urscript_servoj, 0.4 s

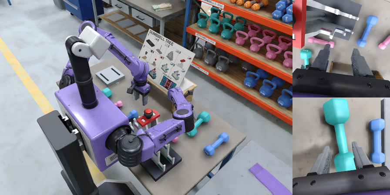R joints 85 7 67 63 -89 -95 -97, 633 -107 95, 36 -44 -82, 9 -86 50, 50. L joints 135 27 66 122 -32 -84 111, 346 40 312, 0 0 -100, -10 99 0, 50. Torso joints 818. Base. Camera -186 -661 1181, 45 56 -70, 77 -64 -1
servoj([1.4801, 0.1202, 1.1688, 1.0963, -1.5484, -1.6659, -1.6860]) # right
rq_move(120) # right
servoj([2.3481, 0.4696, 1.1578, 2.1347, -0.5509, -1.4627, 1.9379]) # left
rq_move(118) # left
set_torso([0.818])
set_base([0.000, 0.000, 0.0000])

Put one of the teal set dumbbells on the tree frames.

servoj([1.4385, 0.1131, 1.1443, 1.0208, -1.5985, -1.5735, -1.7550]) # right
set_base([0.000, 0.000, 0.0001])
